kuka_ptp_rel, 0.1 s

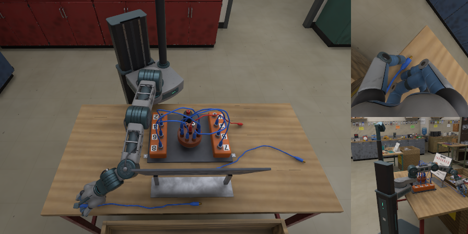R joints 26 14 78 38 52 37 129, 496 -602 46, -26 -60 -76, -87 49 -8, 23, tips 0 -26 158, -15 0 129, 0 16 157, 23 0 97. Torso joints 570. Base. Camera 937 -404 990, -52 35 -78, 56 83 0

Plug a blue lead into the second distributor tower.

PTP_REL {A1 4.07, A2 -5.31, A3 2.16, A4 -3.18, A5 1.69, A6 1.15, A7 -0.67}
GRIP(23.7)
